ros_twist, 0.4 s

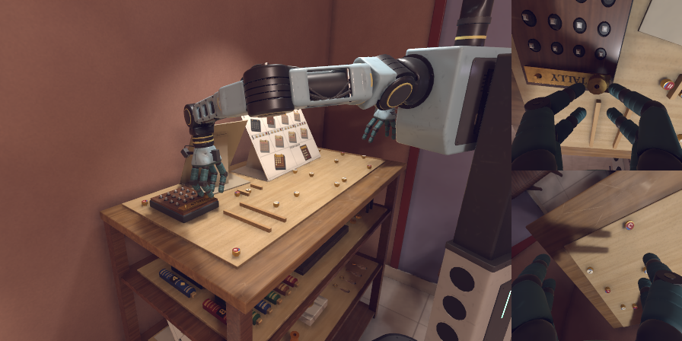R 487 -227 135, 15 0 -99, 0 100 0, 112, tips 19 -66 131, 19 66 131, -19 66 131, -19 -66 131. L 366 560 74, -11 -7 -99, 53 -85 0, 28, tips 18 22 131, 19 -22 131, -19 -22 131, -19 22 131. Base. Camera -429 790 418, 86 -40 -33, -43 -90 0

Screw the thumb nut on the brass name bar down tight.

right_twist: {linear: {x: 0.000, y: 0.000, z: 0.000}, angular: {x: 0.00, y: 0.00, z: 0.00}}
right_gripper: {position: 0.112}
right_thumb: {thumb_x: 0.000, thumb_y: 0.000, thumb_z: 0.000}
right_index: {index_x: 0.000, index_y: 0.000, index_z: 0.000}
right_middle: {middle_x: 0.000, middle_y: 0.000, middle_z: 0.000}
right_ring: {ring_x: 0.000, ring_y: 0.000, ring_z: 0.000}
left_twist: {linear: {x: 0.034, y: -0.014, z: 0.006}, angular: {x: -0.02, y: 0.02, z: 2.06}}
left_gripper: {position: 0.028}
left_thumb: {thumb_x: 0.000, thumb_y: 0.000, thumb_z: 0.000}
left_index: {index_x: 0.000, index_y: 0.000, index_z: 0.000}
left_middle: {middle_x: 0.000, middle_y: 0.000, middle_z: 0.000}
left_ring: {ring_x: 0.000, ring_y: 0.000, ring_z: 0.000}
cmd_vel: {linear: {x: 0.000, y: 0.000}, angular: {z: 0.000}}
